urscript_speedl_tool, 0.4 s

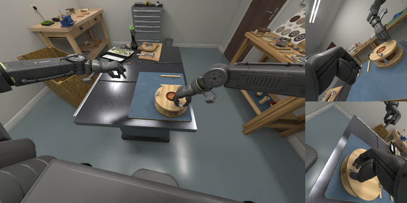R 140 396 300, 10 99 -3, -94 11 32, 18, tips 13 25 104, 18 55 105, 3 56 105, -10 56 102, -23 58 92. L -146 331 433, 55 82 15, -80 57 -20, 0, tips 17 -37 67, 15 -40 105, 5 -37 62, -8 -34 56, -19 -33 50. Base. Camera 516, 0 78 63, 100 0 0

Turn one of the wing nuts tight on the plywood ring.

speedl(in_tool([0.001, 0.004, 0.017, 0.00, 0.02, 0.18]), a=5) # right
rq_move(221) # right
set_thumb([0.000, 0.005, 0.001]) # right
set_index([0.000, -0.010, 0.000]) # right
set_middle([0.000, -0.009, 0.000]) # right
set_ring([0.000, -0.015, 0.000]) # right
set_little([0.000, -0.015, 0.000]) # right
speedl(in_tool([0.000, 0.000, 0.000, 0.00, 0.00, 0.00]), a=5) # left
rq_move(255) # left
set_thumb([0.000, 0.000, 0.000]) # left
set_index([0.000, 0.000, 0.000]) # left
set_middle([0.000, 0.000, 0.000]) # left
set_ring([0.000, 0.000, 0.000]) # left
set_little([0.000, 0.000, 0.000]) # left
set_base([0.000, 0.000, 0.000])
